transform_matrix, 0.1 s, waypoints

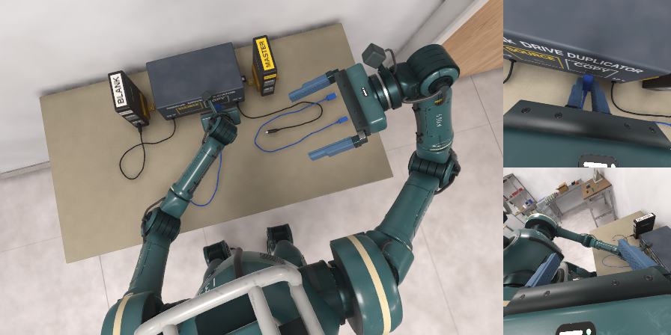R 353 -181 510, -6 93 -36, 98 -2 -19, 110. L 583 -32 63, 59 -1 -81, -1 -100 0, 17. Base. Camera 216 -47 1054, 16 -4 -99, -26 -97 -1
right matrix: 0.187 0.981 -0.058 0.353 0.369 -0.016 0.929 -0.181 0.911 -0.195 -0.364 0.510; gripper: 0.110
left matrix: 0.810 -0.009 0.587 0.583 -0.005 -1.000 -0.008 -0.032 0.587 0.004 -0.810 0.063; gripper: 0.017
base: 0.000 0.000 0.000

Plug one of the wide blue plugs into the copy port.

right matrix: 0.187 0.981 -0.058 0.353 0.369 -0.015 0.929 -0.181 0.911 -0.196 -0.364 0.510
left matrix: 0.806 -0.017 0.592 0.595 -0.012 -1.000 -0.012 -0.032 0.592 0.003 -0.806 0.063; gripper: 0.000
